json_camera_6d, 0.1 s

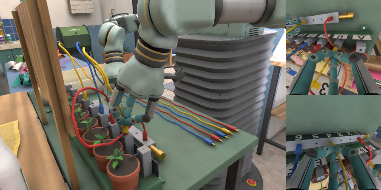R -71 47 623, 13 99 -6, 15 -7 -99, 1, tips 0 -7 145, 8 4 146, -7 4 147. L -36 52 428, -32 77 55, 80 53 -29, 1, tips 0 7 145, 9 -4 146, -8 -4 146. Base. Camera 348, -5 -92 -38
{"right": {"position": [-0.071, 0.047, 0.623], "rotation": [0.981, -0.117, 0.158, 0.150, -0.074, -0.986], "gripper": 0.001, "thumb": [0.000, -0.007, 0.145], "index": [0.008, 0.004, 0.146], "middle": [-0.007, 0.004, 0.147]}, "left": {"position": [-0.036, 0.052, 0.428], "rotation": [0.512, -0.345, 0.787, 0.797, 0.532, -0.286], "gripper": 0.001, "thumb": [0.000, 0.007, 0.145], "index": [0.009, -0.004, 0.146], "middle": [-0.008, -0.004, 0.146]}, "base": [0.000, 0.000, 0.000]}

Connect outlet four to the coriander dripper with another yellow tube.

{"right": {"position": [-0.069, 0.054, 0.630], "rotation": [0.981, -0.120, 0.155, 0.149, -0.064, -0.987], "gripper": 0.000, "thumb": [0.000, -0.005, 0.144], "index": [0.002, 0.001, 0.142], "middle": [0.001, -0.001, 0.142]}, "left": {"position": [-0.033, 0.061, 0.431], "rotation": [0.512, -0.348, 0.785, 0.800, 0.527, -0.287], "gripper": 0.000, "thumb": [0.000, 0.005, 0.143], "index": [0.002, -0.001, 0.142], "middle": [0.000, -0.001, 0.142]}, "base": [0.000, 0.000, 0.000]}
